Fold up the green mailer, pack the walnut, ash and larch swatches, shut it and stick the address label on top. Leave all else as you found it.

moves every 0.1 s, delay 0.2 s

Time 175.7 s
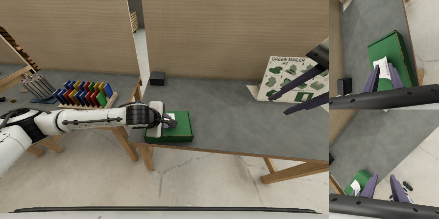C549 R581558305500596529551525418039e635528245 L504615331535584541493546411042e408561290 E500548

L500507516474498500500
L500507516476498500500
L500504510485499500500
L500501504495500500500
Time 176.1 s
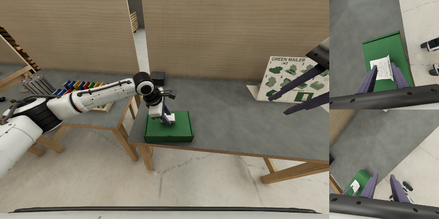C549 R581558305500596529551525418039e635528245 L505618337534594506495509401045e419559295 E500548

L499500501
hold
hold
hold
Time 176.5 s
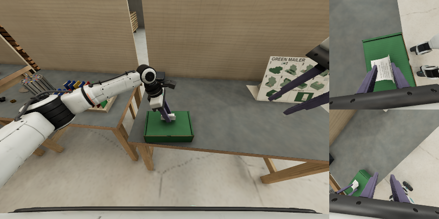C549 R581558305500596529551525418039e635528245 L505619339534594498495500400045e421559296 E500548

L500501500
hold
hold
hold
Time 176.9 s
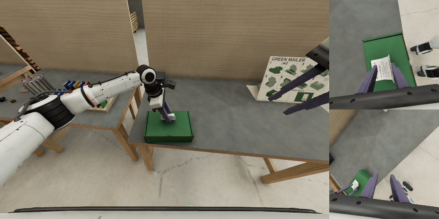C549 R581558305500596529551525418039e635528245 L505619339534594498495500400045e421559296 E500548

L499498496500499500540
L499497491500497500500
L498496489500497500500
L499496489500497500500
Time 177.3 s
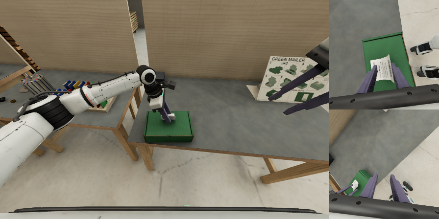C549 R581558305500596529551525418039e635528245 L504618337534594499497500400045e419559295 E500548

L499496489500497500500
L499496490499498500500
L499497494499499500500
hold
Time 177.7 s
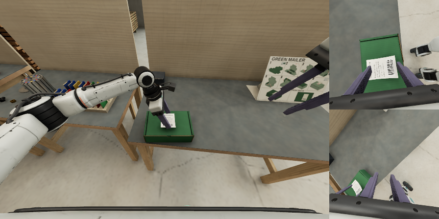C549 R581558305500596529551525418039e635528245 L504617333534594500501500400085e416559295 E500548

hold
L499507500500500500465
L499513499
L499511499500500500461
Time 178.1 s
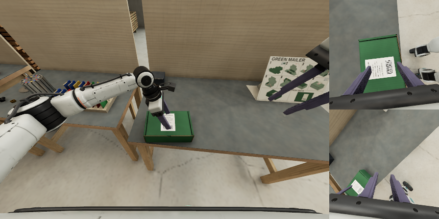C549 R581558305500596529551525418039e635528245 L504617332534594500502500400085e416559294 E500548

L499504500
hold
hold
hold
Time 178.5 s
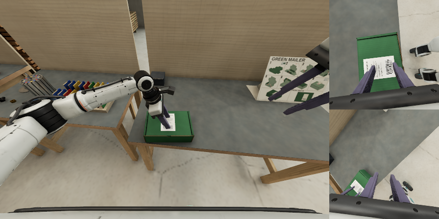C549 R581558305500596529551525418039e635528245 L503620332534594500502500400046e416561294 E500548

hold
L500503500503500500500
L500507500507500500500
L500512500506500500500
L500515500
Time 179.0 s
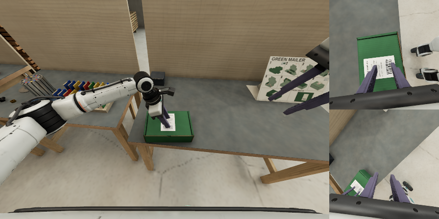C549 R581558305500596529551525418039e635528245 L503621332534594505502505400046e414561293 E500548

L500514500497500500500
L500509500492500500500
L500505500492500501500
L500497499e503494503
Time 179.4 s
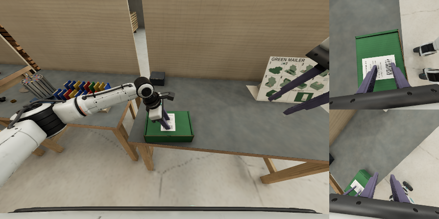C549 R581558305500596529551525418039e635528246 L503624333535594502502502400045e416563293 E500548

L500494504502500500500
L500494514508500500500
L500501515508500500500
L500510508503500500500
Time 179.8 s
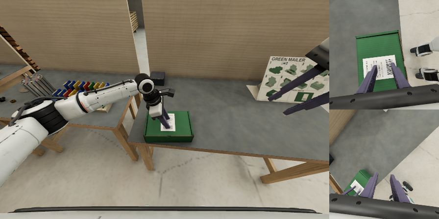C549 R581558305500596529551525418039e635528245 L503623335534594504502504400046e416561294 E500548

L500513502497500500500
L500510500493500500500
L500505500493500500500
L500498500
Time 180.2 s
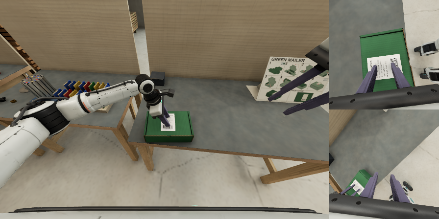C549 R581558305500596529551525418039e635528246 L503625337534594502501502400045e418562295 E500548

L500494505501500500500
L500494514507500500500
L500501515508500500500
L500511508
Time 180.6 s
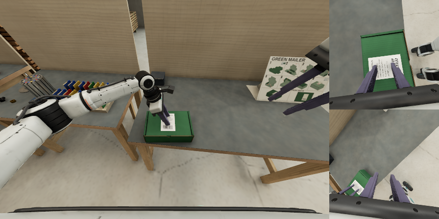C549 R581558305500596529551525418039e635528245 L503623340534594504501503400046e418561295 E500548

L500513502498499500500
L500510500493499500500
L500510499492500501500
L500510499
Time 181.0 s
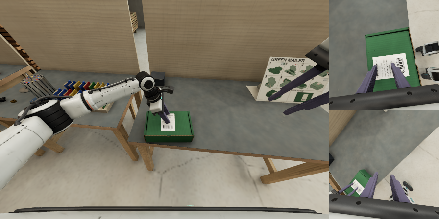C549 R581558305500596529551525418039e635528246 L503624342535594503502502400045e420562295 E500548

L500510499498500500500
hold
hold
L500496499
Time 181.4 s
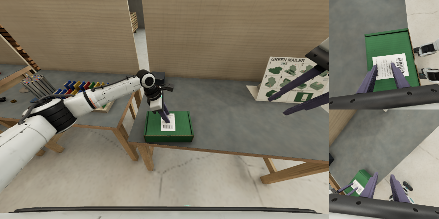C549 R581558305500596529551525418039e635528246 L503624342535594500502500400045e421561296 E500548

L498482497498500501515
L488470489e482485500
L474470478e465486493
L465477472
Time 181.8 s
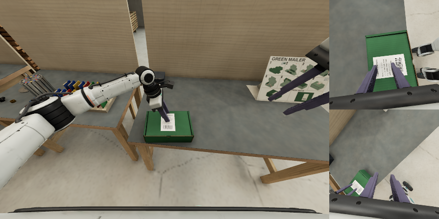C549 R581558305500596529551525418039e634528245 L501617340534594499502499400046e418558295 E500549

L462482470
L462485469
L462486469
L462485469
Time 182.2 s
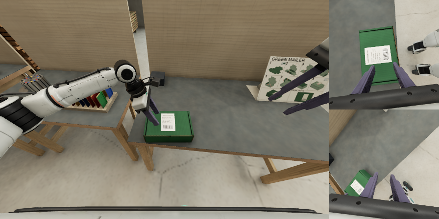C549 R581558305500596529551525418039e635528245 L486609327534594500502499400060e399555288 E500548

L462483469
L462479471
L466478475
L480485485
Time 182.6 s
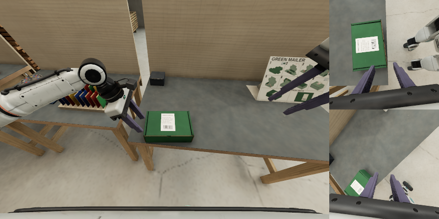C549 R581558305500596529551525418039e635528245 L469601314534594500502499400060e384551276 E500548

hold
L500500499
L500500500
hold
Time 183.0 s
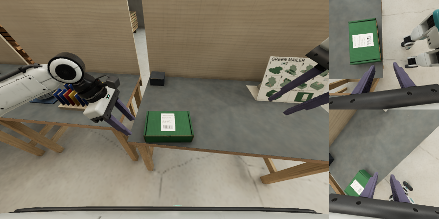C549 R581558305500596529551525418039e635528245 L464597310534594499502498400060e379549271 E500548

hold
hold
hold
hold
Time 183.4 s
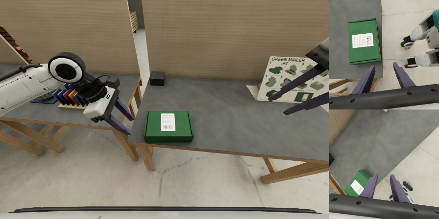C549 R581558305500596529551525418039e635528245 L464597310534594499502498400060e380549272 E500548

hold
hold
hold
hold
